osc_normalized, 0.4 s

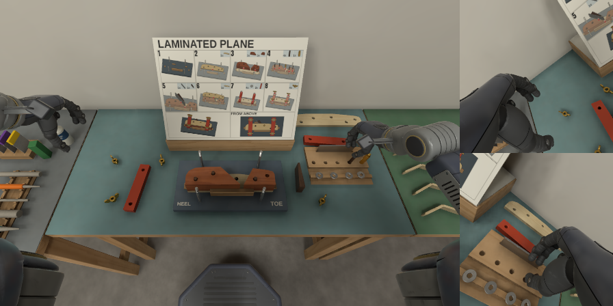R 471 -365 114, 3 1 -100, 100 3 3, 19, tips 15 30 125, 23 63 125, 7 64 125, -10 40 66, -22 38 59. L 430 377 242, 0 0 -100, -100 0 0, 67, tips 15 -6 125, 24 -88 125, 7 -88 126, -10 -41 66, -22 -39 60. Base. Head 0 57. Camera 102 0 666, 54 0 -84, 0 -100 0

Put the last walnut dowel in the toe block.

[0.050, -0.196, -0.127, -0.009, -0.013, -0.036, 0.60, 0.000, 0.000, 0.000, 0.000, 0.000, 0.000, 0.000, 0.000, 0.000, 0.000, 0.000, 0.000, 0.000, 0.000, 0.000, 0.000, -0.002, 0.001, 0.000, 0.000, 0.000, -0.40, 0.000, 0.000, 0.000, 0.000, 0.000, 0.000, 0.000, 0.000, 0.000, 0.000, 0.000, 0.000, 0.000, 0.000, 0.000, 0.000, 0.000, 0.000, 0.000, 0.000]
